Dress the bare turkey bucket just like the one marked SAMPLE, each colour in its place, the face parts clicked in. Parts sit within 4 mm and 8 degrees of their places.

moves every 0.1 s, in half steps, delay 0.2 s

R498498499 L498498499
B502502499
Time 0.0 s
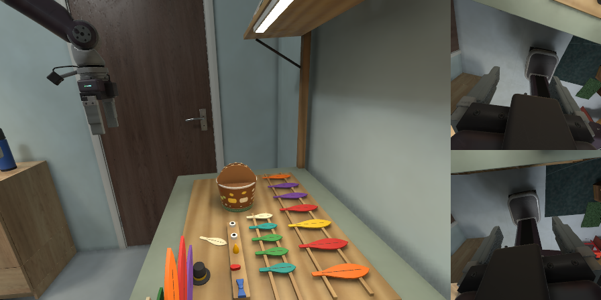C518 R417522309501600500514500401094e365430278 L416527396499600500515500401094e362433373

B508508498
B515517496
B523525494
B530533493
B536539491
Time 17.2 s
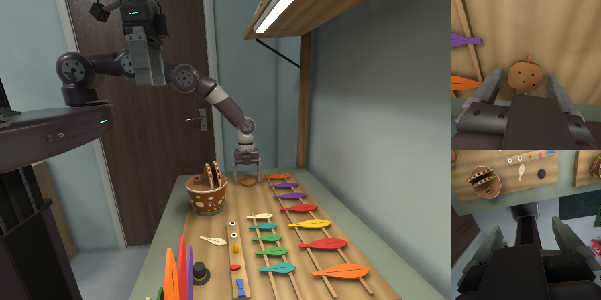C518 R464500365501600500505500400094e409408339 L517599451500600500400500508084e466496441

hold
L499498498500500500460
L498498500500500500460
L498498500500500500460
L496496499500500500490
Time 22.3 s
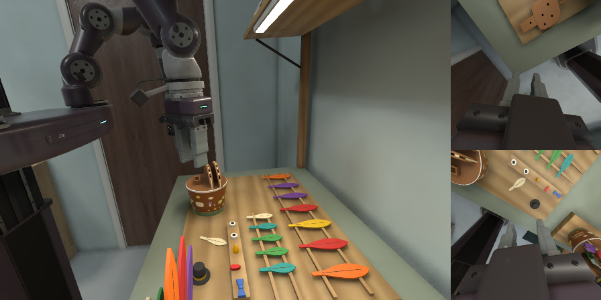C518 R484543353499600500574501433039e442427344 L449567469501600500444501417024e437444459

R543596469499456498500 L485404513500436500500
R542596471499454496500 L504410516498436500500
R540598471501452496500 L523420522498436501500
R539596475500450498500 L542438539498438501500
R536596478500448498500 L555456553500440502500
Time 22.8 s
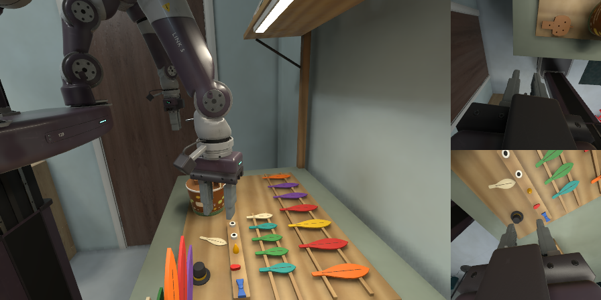C518 R496569345499600500595501468039e461449341 L446543475501600500498500400024e422425454

R524578485501458496500 L546476548500450502500
R510554492501472496500 L529490534500462500500
R501528496499486498500 L512496519500478498500
L501496506500492498500
R499500498500498498500
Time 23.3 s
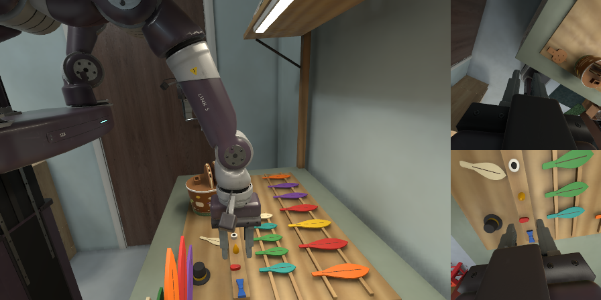C518 R502590341499600500600501504039e469470338 L457535486500600500542500409024e423424456

hold
hold
hold
hold
R496496499 L497498497
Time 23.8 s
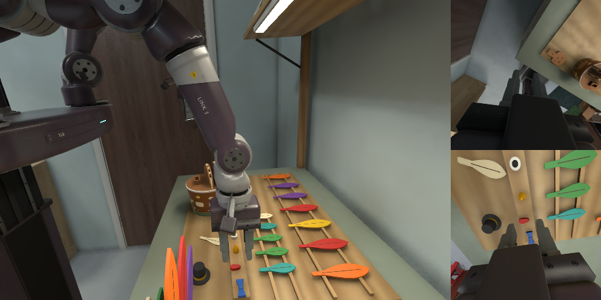C518 R502590341500600500600500505039e469471339 L457535486500600500544500410024e423424456

hold
R497496497
hold
hold
R498500500
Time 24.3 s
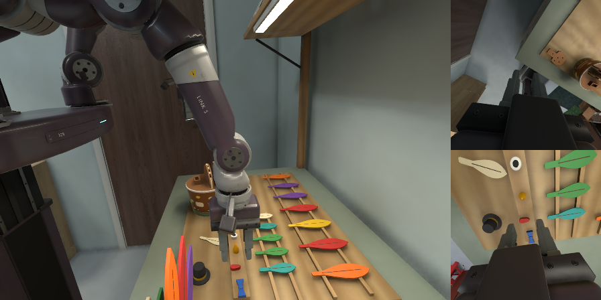C518 R502590341500600500600500505039e469471338 L457535486500600500544500410024e423424456

R496504499
R494514499 L497498497
R492526498
R494532499
R496528499
R500518500
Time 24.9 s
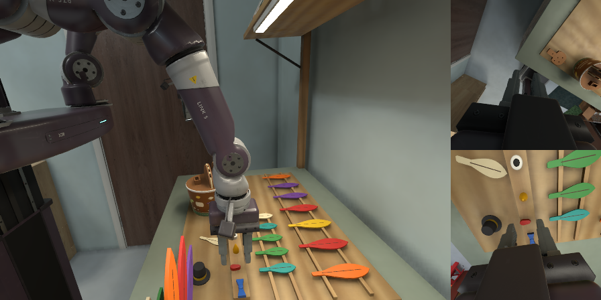C518 R501593341500600500600500505039e470473338 L457535486500600500544500410024e423424456

R498510500500498498461
hold
R497498497500500500500
R499498498
R498492500500502500500
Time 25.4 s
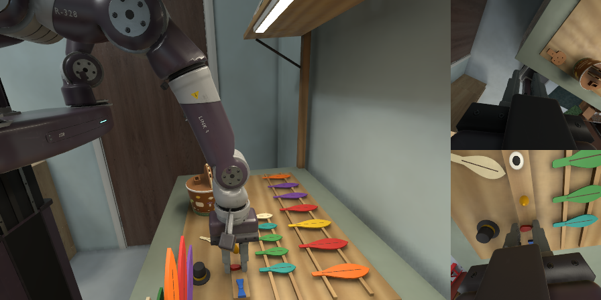C518 R501598341500600500600500506023e470478339 L457535486500600500544500410024e423424456

R497476503500506500500
R491458518500512500500
R480448549500518500500
R469446575500522500500
R464448586500518502500
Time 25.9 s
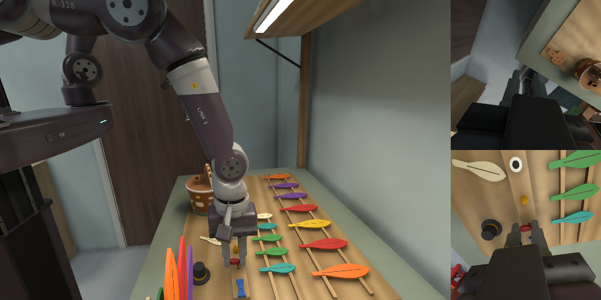C518 R501593343500600500600500501022e469473340 L457535486500600500544500410024e423424456

R461452589501514502500
R459454591502514500500
R457456590502514500500
R455456590501514502500 L499498498
R453458589500516502500
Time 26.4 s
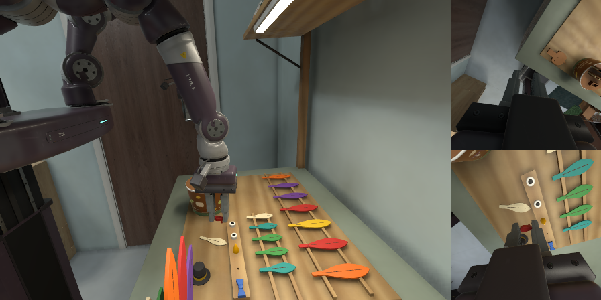C518 R492580365501600500599499485022e462460355 L457535486500600500544500410024e423424456

R451460591500520500500
R449464590502522500500
R449468590501526502500
R450474593501532502500
R451484597502540500500
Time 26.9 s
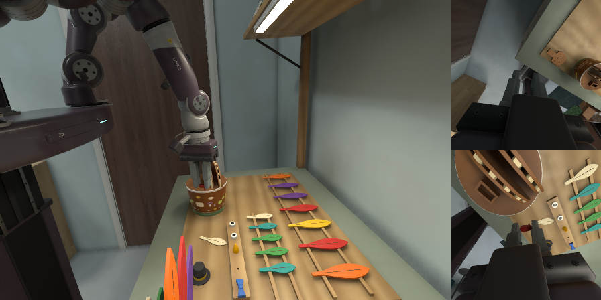C518 R480570390501600500595499468022e451451371 L457535486500600500544500410024e423424456

R453496598502546500500
R458512597502552500500
R466526597502556500500
R477542595502558500500
R488554592502558499500
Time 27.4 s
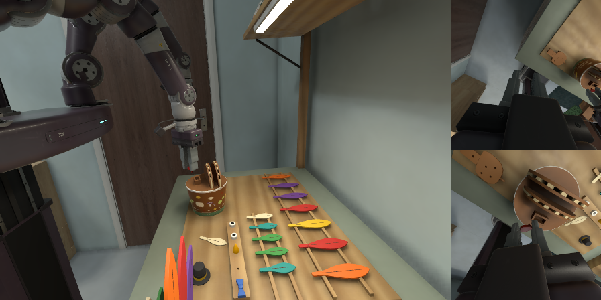C518 R468567415500600499576499435022e440454385 L457535486500600500544500410024e423424456

R495562587502556499500
R502568583502554499500
R508572578502554499500
R507568564502550499500
R505554536504538499500
